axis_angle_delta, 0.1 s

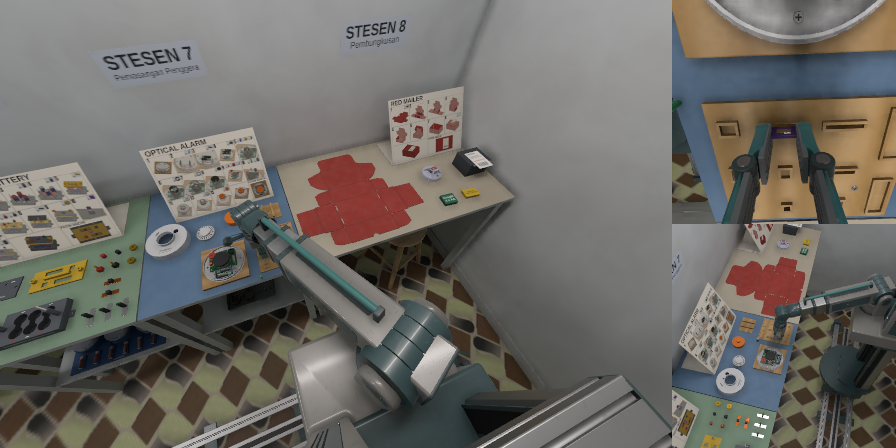R 545 242 28, 0 0 -100, 100 0 0, 21. Base. Camera 24 144 830, 55 -21 -81, -35 -94 0

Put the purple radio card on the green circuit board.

position: 0.0 0.3 3.1; gripper: 1.0
base: 0.0 0.0 0.0
